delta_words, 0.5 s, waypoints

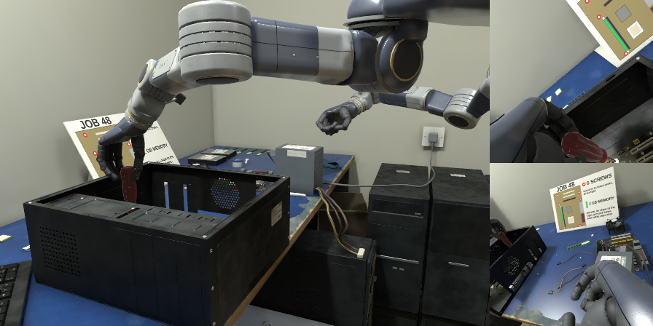R 272 195 1211, -27 56 -78, -92 9 39, 8, tips 18 30 106, 18 64 108, 7 43 74, -10 40 66, -21 40 59. L -268 224 839, -2 100 0, 90 2 -43, 23, tips 16 -28 125, 21 -67 126, 4 -63 125, -13 -59 121, -28 -61 109. Base. Camera 411, 0 24 97, 100 2 0

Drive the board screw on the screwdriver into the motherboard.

R down 1 open 1t500499500i501499500m500500500r500500499l499500499 L left 4 down 1 away 1 tipaway 1 cw 40 close 16t504470489i499524491m500504498r500499500l500499500 B500500500
